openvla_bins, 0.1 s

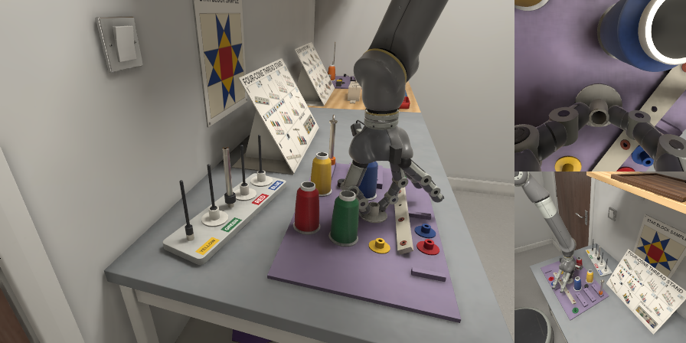R 250 67 667, 10 89 44, 98 -16 10, 16, tips 0 -23 176, 30 121 160, 0 17 178, -30 121 160. Base. Camera 404, -4 -90 -44

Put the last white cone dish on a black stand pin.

127 121 124 128 124 126 2 128 128 128 128 126 130 128 128 128 128 126 129 128 128 128
